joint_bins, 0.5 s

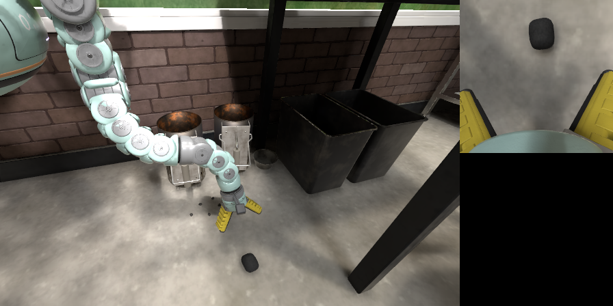R joints -7 1 20 19 21 -23 85, 537 -186 160, 17 -31 -93, -98 -15 -13, 87. Torso joints 96. Camera 378 -547 719, 25 76 -60, 95 -30 2

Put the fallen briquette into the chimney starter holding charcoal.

127 128 128 128 129 128 129 254 92
